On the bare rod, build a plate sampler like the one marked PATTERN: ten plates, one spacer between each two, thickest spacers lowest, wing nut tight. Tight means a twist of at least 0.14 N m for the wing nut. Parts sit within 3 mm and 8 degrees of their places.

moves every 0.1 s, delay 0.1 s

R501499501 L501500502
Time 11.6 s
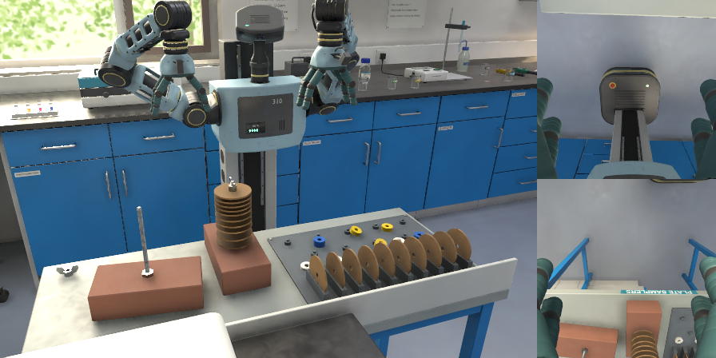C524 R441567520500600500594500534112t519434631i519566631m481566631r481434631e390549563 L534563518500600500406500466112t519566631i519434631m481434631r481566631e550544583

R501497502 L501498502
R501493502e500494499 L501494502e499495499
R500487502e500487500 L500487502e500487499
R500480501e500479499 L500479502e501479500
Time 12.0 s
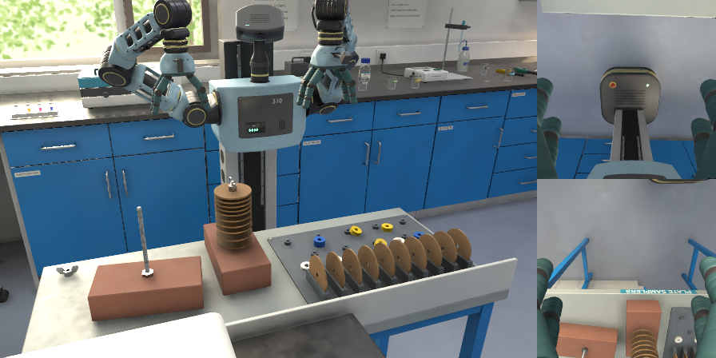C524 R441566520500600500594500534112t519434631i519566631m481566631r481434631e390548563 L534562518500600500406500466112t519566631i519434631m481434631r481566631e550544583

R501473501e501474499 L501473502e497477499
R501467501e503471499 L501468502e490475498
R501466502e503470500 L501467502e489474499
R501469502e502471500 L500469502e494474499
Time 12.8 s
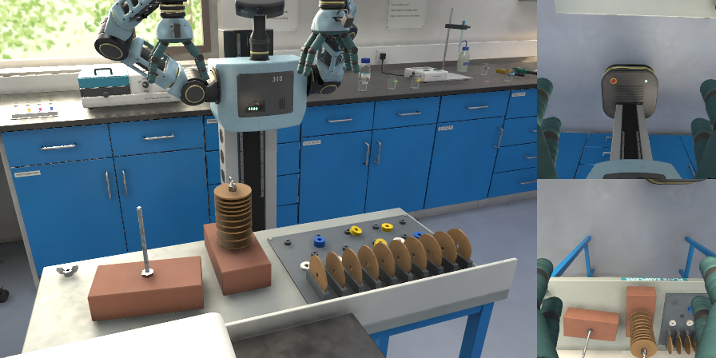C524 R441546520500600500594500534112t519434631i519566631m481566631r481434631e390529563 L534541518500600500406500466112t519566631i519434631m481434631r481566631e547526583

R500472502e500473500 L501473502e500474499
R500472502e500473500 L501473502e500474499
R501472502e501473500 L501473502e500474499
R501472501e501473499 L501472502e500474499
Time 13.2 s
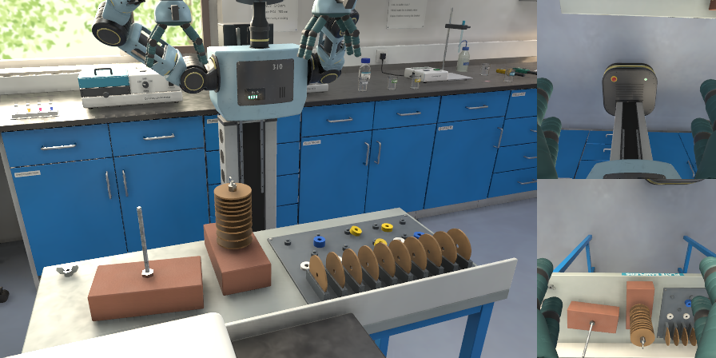C524 R441535520500600500594500534112t519434631i519566631m481566631r481434631e390517563 L534531518500600500406500466112t519566631i519434631m481434631r481566631e548513583

R501472501e501472499 L501472502e500474499
R501475502e499474500 L501475502e504475499
R501480502e498477500 L500480502e509475500
R501486502e499484500 L501487502e508483500
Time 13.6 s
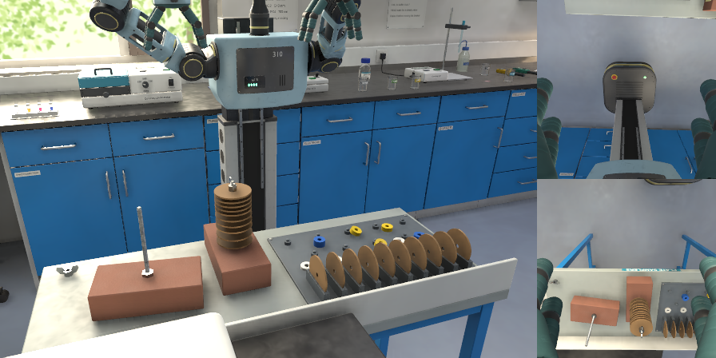C524 R441527520500600500594500534112t519434631i519566631m481566631r481434631e390510563 L534522518500600500406500466112t519566631i519434631m481434631r481566631e548506583

Le504491500
hold
hold
hold
B502497500
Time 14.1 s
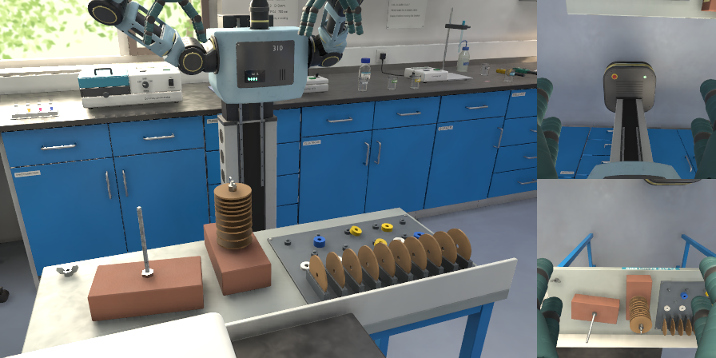C524 R441525520500600500594500534112t519434631i519566631m481566631r481434631e390506563 L534520517500600500406500466112t519566631i519434631m481434631r481566631e550501583

B506490500
B511481499
B517472498
B522465498
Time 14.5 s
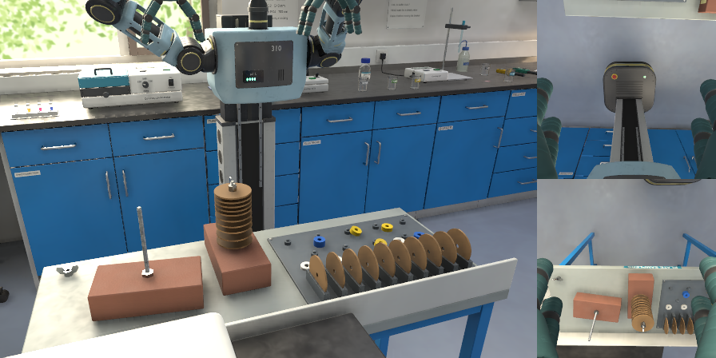C524 R439524517500600500594500534112t519434631i519566631m481566631r481434631e387506560 L532520515500600500406500466112t519566631i519434631m481434631r481566631e547501579

B525458498
B528452498
L499499503 B532447498
B534444498
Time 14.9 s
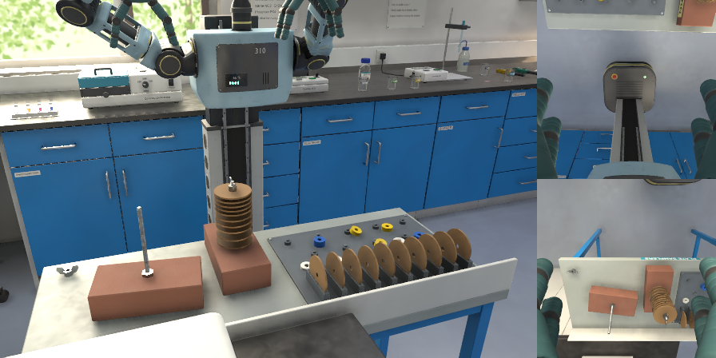C524 R425525501500600500594500533112t519434631i519566631m481566631r481434631e374506545 L518520498500600500406500467112t519566631i519434631m481434631r481566631e534502563

B535441497
B536440497
B536440497
B535442498
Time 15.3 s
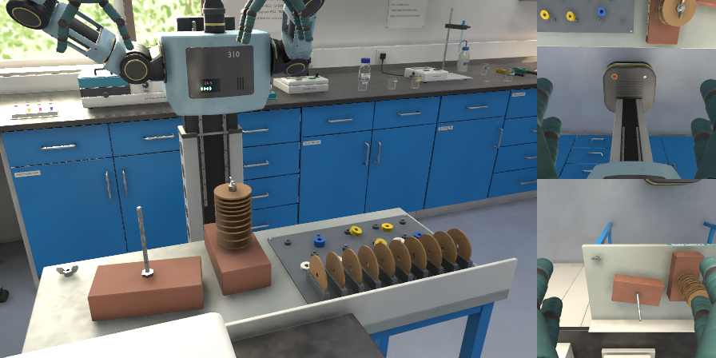C524 R406525479500600500595500533112t519434631i519566631m481566631r481434631e355506523 L498520475500600500405500467112t519566631i519434631m481434631r481566631e516501541

B533445498
B531449498
R502499503 B528454498
B524460498
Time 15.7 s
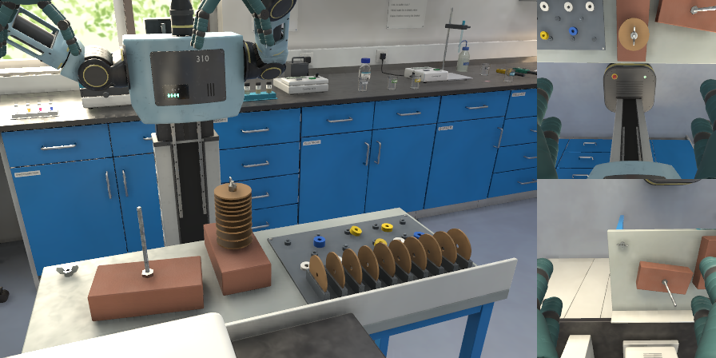C524 R387525458500600500595500532112t519434631i519566631m481566631r481434631e336506503 L479520454500600500405500468112t519566631i519434631m481434631r481566631e498501519

B520467498
B515475499
B510484499
B504493500
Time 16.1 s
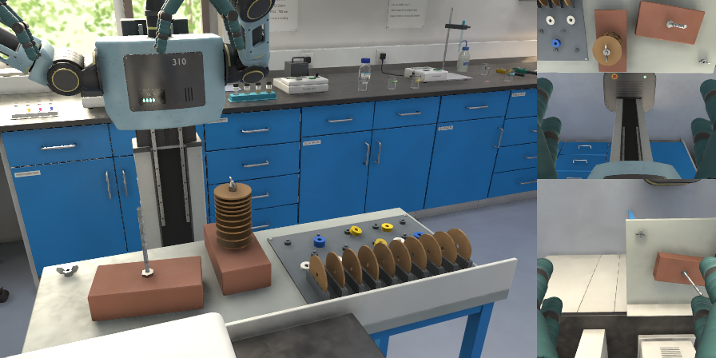C524 R375525445500600500595500531112t519434631i519566631m481566631r481434631e325506490 L468520440500600500405500468112t519566631i519434631m481434631r481566631e487501506

hold
hold
hold
hold
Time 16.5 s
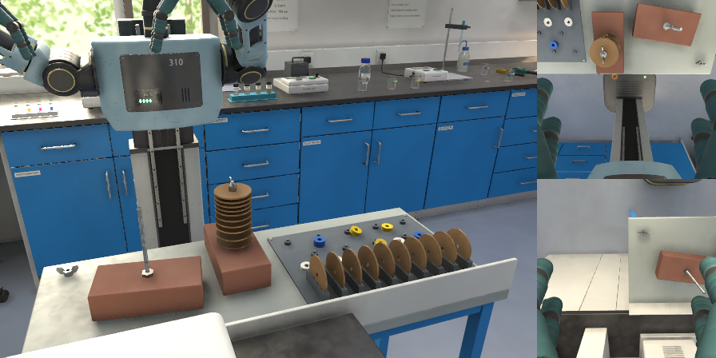C524 R375525445500600500595500532112t519434631i519566631m481566631r481434631e324506489 L468520440500600500405500468112t519566631i519434631m481434631r481566631e485501505

hold
hold
hold
hold
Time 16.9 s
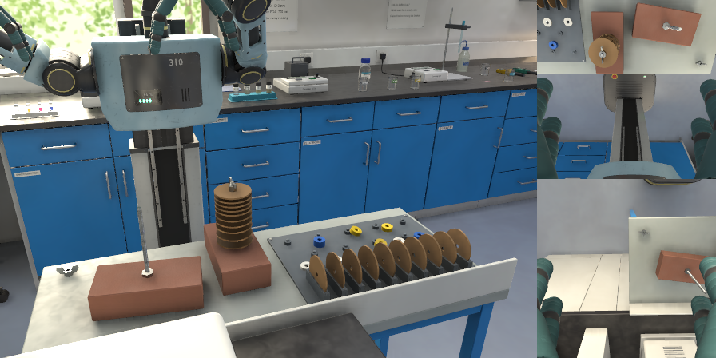C524 R374525444500600500595500531112t519434631i519566631m481566631r481434631e324506489 L467520439500600500405500468112t519566631i519434631m481434631r481566631e485501504

hold
hold
hold
hold
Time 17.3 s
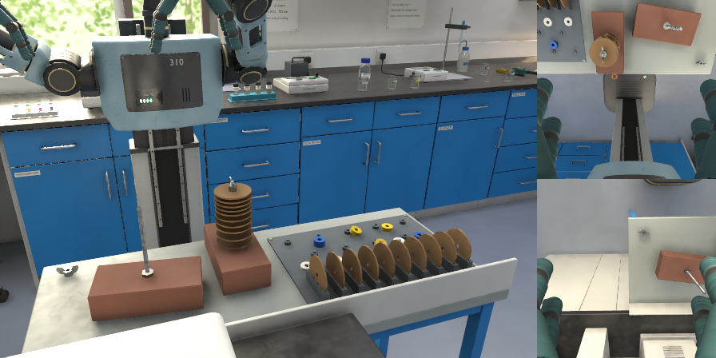C524 R374525444500600500595500532112t519434631i519566631m481566631r481434631e324506489 L467520439500600500405500468112t519566631i519434631m481434631r481566631e485501504

L503500500499500502500
L505501495496500504500
L509503488493501508500
L513504480490501512500
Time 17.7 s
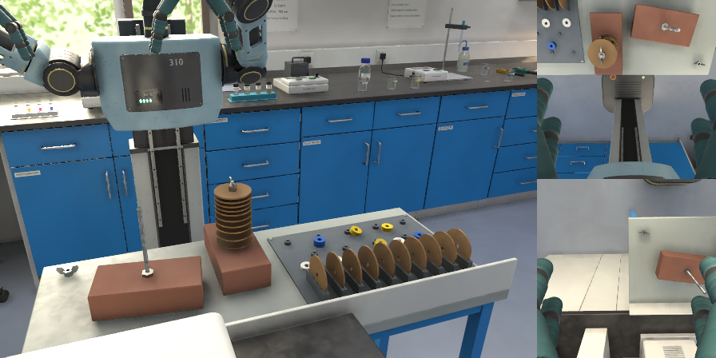C524 R374525444500600500595500532112t519434631i519566631m481566631r481434631e324506489 L467520438498600499405498468112t519566631i519434631m481434631r481566631e486501504

L518503473487500517500e528502503
L523503467483499521500e536502506
L530501462479497524500e544503510
L538499459475494527500e552507514
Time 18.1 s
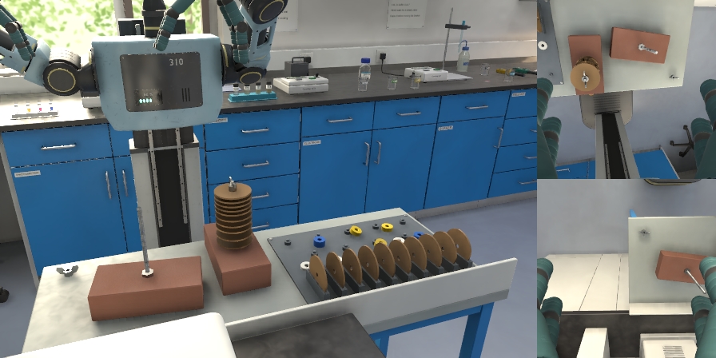C524 R374525444500600500595500532112t519434631i519566631m481566631r481434631e324506489 L472522429481597485407477471112t519566631i519434631m481434631r481566631e495502505

L548496458472490530500e557510518
L560493458469485532500e561515524
L576492461468479534500e563520530
L595494467467472534500e564525536
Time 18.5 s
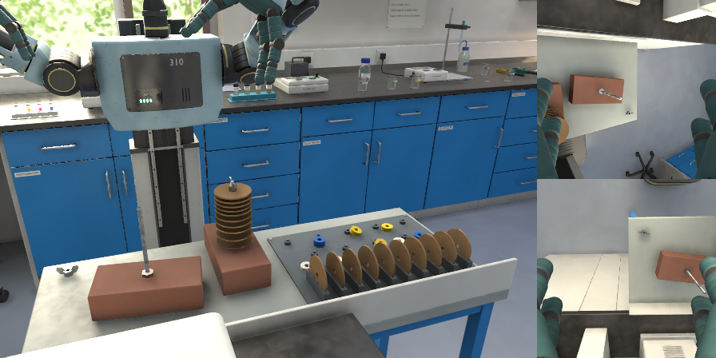C524 R374525444500600500595500532112t519434631i519566631m481566631r481434631e324506489 L487521413454576454424440476112t519566631i519434631m481434631r481566631e514505511

L615500477468464534500e562530543
L633509491470457534500e558535549
L641517507473451535500e551538552
L630517519477450537500e540537549
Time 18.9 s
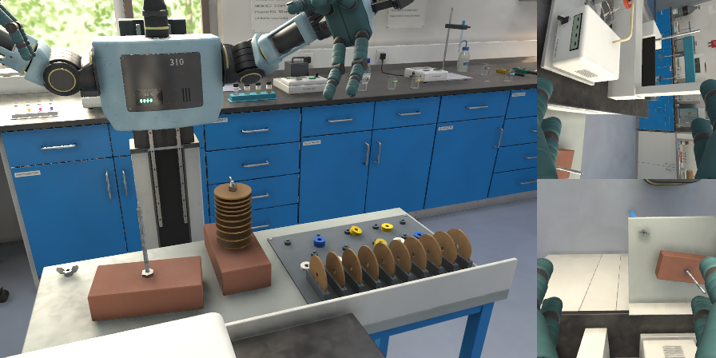C524 R374525444500600500595500532112t519434631i519566631m481566631r481434631e323506489 L530520403463525411470406486112t519566631i519434631m481434631r481566631e539517530

L599511523483454539500e526528538
L567505521490461538500e515519525
L549502520497466537500e508509516
L548497524503466534500e504502511
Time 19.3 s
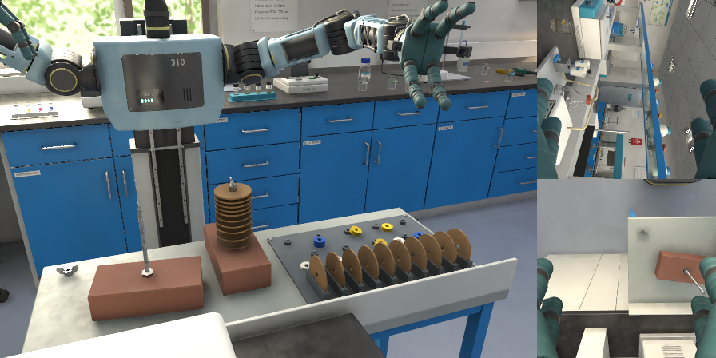C524 R375525444500600500595500532112t519434631i519566631m481566631r481434631e324506489 L563522409505500400513401501112t519566631i519434631m481434631r481566631e546524540

L553492535509465532500e501494511
L555493548515465533500e499489512
L551506560518469538500
L542527566517473545500
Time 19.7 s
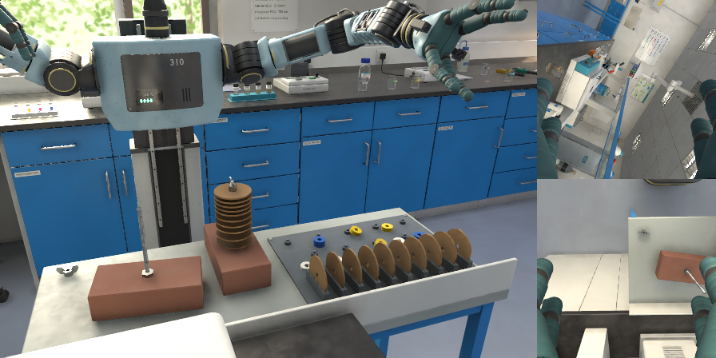C524 R374525444500600500595500532112t519434631i519566631m481566631r481434631e324506489 L582521421542516411550414508112t519566631i519434631m481434631r481566631e547524545

L532548568514477551500
L522558564510480553500
L512559558508482551500e505515523
L504550549506485544500
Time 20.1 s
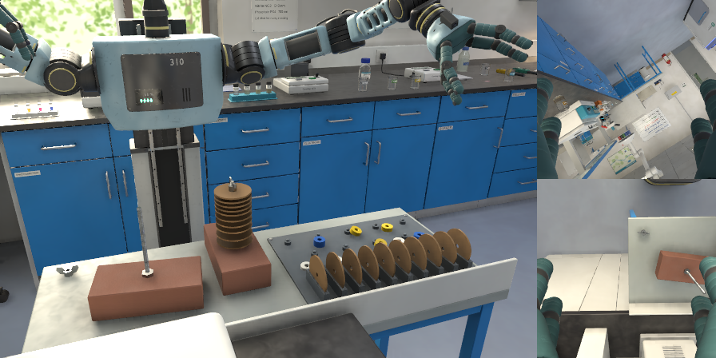C524 R374525444500600500595500532112t519434631i519566631m481566631r481434631e324506489 L595535444545556430586452517112t519566631i519434631m481434631r481566631e549526553

L498538539504489535500
L496525528503492525500
L496514517502495516500
L497506508
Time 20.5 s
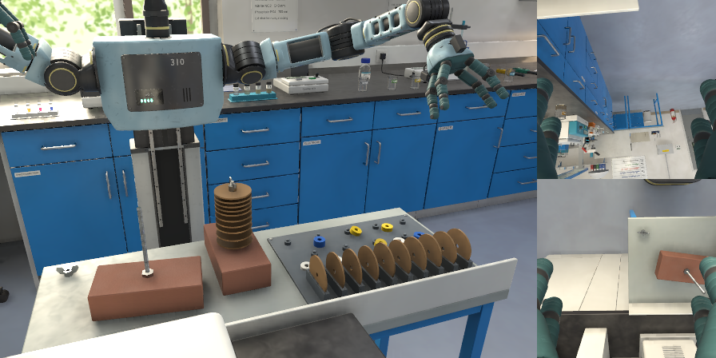C524 R375525444500600500595500532112t519434631i519566631m481566631r481434631e324506489 L595551459525574438595494530112t519566631i519434631m481434631r481566631e550531560

hold
hold
hold
hold
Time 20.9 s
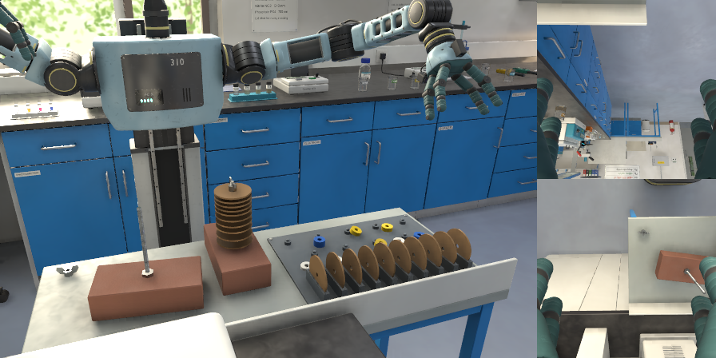C524 R375525444500600500595500532112t519434631i519566631m481566631r481434631e324506489 L594553461521577439595500532112t519566631i519434631m481434631r481566631e550532560

hold
L498498502
hold
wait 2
R504509496499493498500 L499507501t500498500i500502500m500502500r500498500
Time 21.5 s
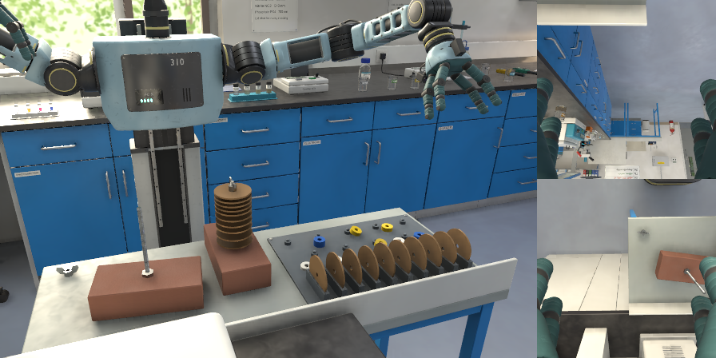C524 R375525444500600500595500532112t519434631i519566631m481566631r481434631e324506489 L594552461521577439595500532112t519566631i519434631m481434631r481566631e550532560

R511519490498486496500e498513488 L499516501t500488500i500512500m500512500r500488500
R519533482496476494500e496524480 L499523501t500488500m500512500
R524543476495469492500 L499525501t500489500i500511500m500511500r500489500
R527550472494464490500 L499525501t500489500i500511500m500511500r500489500
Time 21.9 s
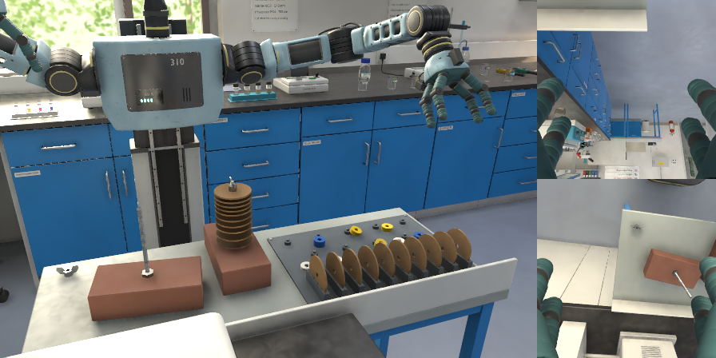C524 R379532440505600498587497549112t519434631i519566631m481566631r481434631e323510485 L594558461521577439595500532095t519555631i519444631m481444631r481556631e550534561

R528552471493462489500 L499525501t500489500i500511500m500511500r500489500
R529552471493462489500 L499525501t500489500i500511500m500511500r500489500
R530552471493462489500 L499526501t500489500i500511500m500511500r500489500
R530553471493462489500 L499526502t500489500i500511500m500511500r500489500
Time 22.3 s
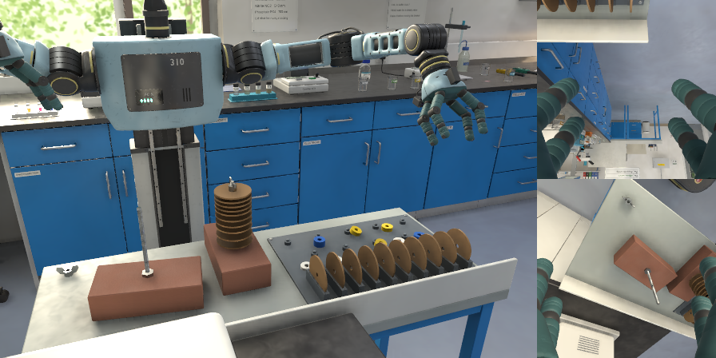C524 R390551429518598497556492583112t519434631i519566631m481566631r481434631e323518479 L594567461521577439595500532070t519542631i519456631m481456631r481544631e551537563

R530553470492462489500 L499526502t500496500i500511500m500511500r500489500
R529552470492462489500e516514478 L499525501t500495500i500504500m500504500r500495500
R528550472492464490500e520513477 L499525501i500505500m500504500r500495500
R523542477494470491500e520512479 L499525501t500492498i500509498m500509498r500491498
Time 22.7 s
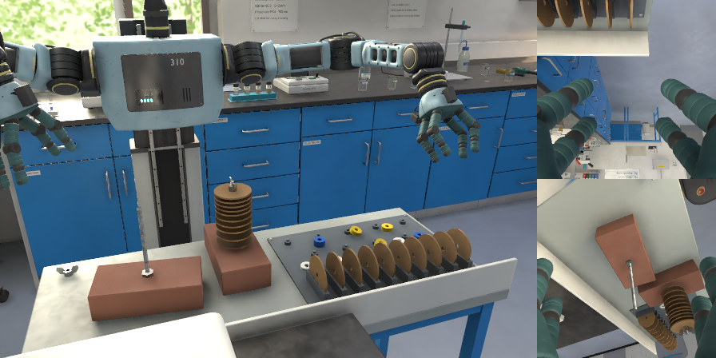C524 R402569419531595502511495599112t519434631i519566631m481566631r481434631e328523471 L594577461521577439595500532052t519534632i519466632m481466632r481534632e551539564

R517532483495478493500 L499525502t500499499i500502499m500502499r500498499
R509518490496487495500 L499525502
L499525502t500502501
L498525501
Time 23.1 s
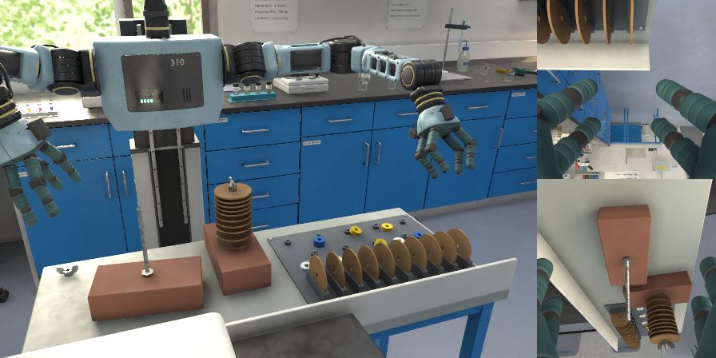C524 R408580413537593506485500599112t519434631i519566631m481566631r481434631e334527465 L594588461521577439595500532046t519531631i519469631m481469631r481531631e551541565

L498525501
L499526501
L499525501
L499525501
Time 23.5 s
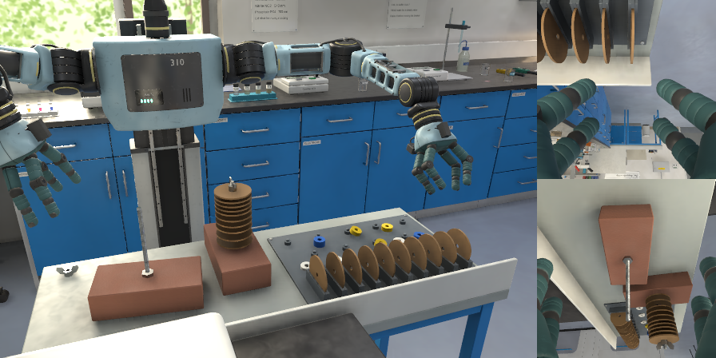C524 R408580413537593505485500599112t519434631i519566631m481566631r481434631e333527465 L594597461521577439595500532047t519531631i519468631m481468631r481531631e551542564

L499525501
L499524501
L499521501
L499514501
